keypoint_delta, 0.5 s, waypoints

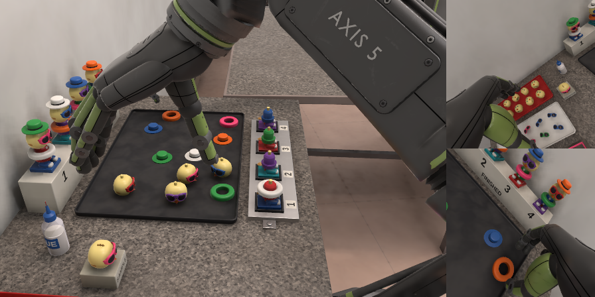R -141 461 982, 0 100 0, -98 0 -19, 52, tips 15 13 124, 24 80 125, 6 80 126, -10 40 66, -21 39 59. L -73 228 352, 0 100 0, 100 0 -7, 96, tips 15 12 123, 21 -106 124, 4 -106 125, -13 -107 122, -28 -104 102. Base. Camera 530, 0 54 84, 100 0 0

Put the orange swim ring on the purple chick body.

R499544500504501501496501499t500500500i500500500m500500500r500500500l500500500 L500500500500500500500500500 B500500500
